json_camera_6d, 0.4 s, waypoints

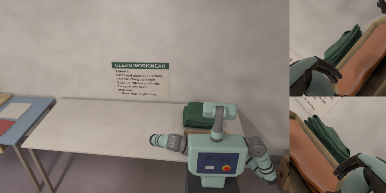R 643 391 1853, 4 54 84, -5 -84 54, 36, tips 13 15 104, 18 64 105, 4 64 106. L 420 397 1866, 15 54 83, -21 84 -51, 36, tips 12 -15 105, 17 -63 105, 3 -64 105. Base. Camera 1449, -6 -83 -55
{"right": {"position": [0.643, 0.391, 1.853], "rotation": [-0.998, 0.068, 0.009, -0.053, -0.840, 0.539], "gripper": 0.036, "thumb": [0.013, 0.015, 0.104], "index": [0.018, 0.064, 0.105], "middle": [0.004, 0.064, 0.106]}, "left": {"position": [0.420, 0.397, 1.866], "rotation": [0.966, 0.096, -0.239, -0.209, 0.837, -0.506], "gripper": 0.036, "thumb": [0.012, -0.015, 0.105], "index": [0.017, -0.063, 0.105], "middle": [0.003, -0.064, 0.105]}, "base": [0.000, 0.000, 0.000]}

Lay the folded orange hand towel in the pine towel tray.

{"right": {"position": [0.636, 0.309, 1.795], "rotation": [-0.998, 0.066, 0.011, -0.032, -0.625, 0.780], "gripper": 0.035, "thumb": [0.013, 0.015, 0.104], "index": [0.018, 0.064, 0.105], "middle": [0.004, 0.064, 0.105]}, "left": {"position": [0.415, 0.313, 1.816], "rotation": [0.968, 0.094, -0.233, -0.241, 0.618, -0.748], "gripper": 0.036, "thumb": [0.012, -0.015, 0.104], "index": [0.017, -0.063, 0.106], "middle": [0.004, -0.063, 0.105]}, "base": [0.000, 0.000, 0.000]}
